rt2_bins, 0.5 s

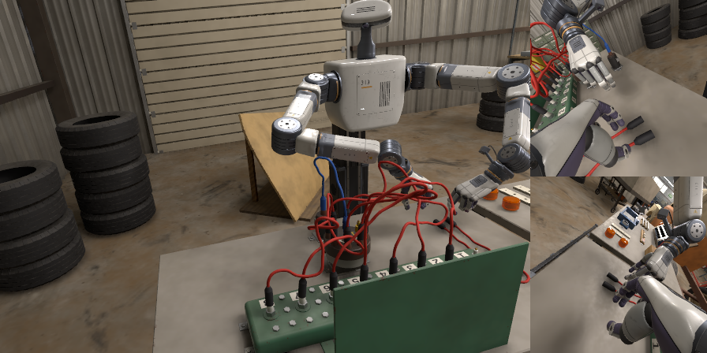R 475 -47 110, -3 -1 -100, 9 100 -1, 32, tips 15 23 125, 24 71 125, 6 71 126, -10 40 66, -22 39 59. L 510 102 79, -22 -3 -98, 10 99 -5, 32, tips 15 -23 125, 24 -70 125, 6 -71 125, -10 -40 66, -21 -39 59. Base. Camera 1391 -718 674, -91 18 -37, 23 97 -9

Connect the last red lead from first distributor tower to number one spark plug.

0 143 132 111 140 158 142 169 128 128 128 128 128 128 128 128 128 128 128 128 128 128 128 129 128 115 128 128 128 170 128 128 128 128 128 128 128 128 128 128 128 128 128 128 128 128 128 128
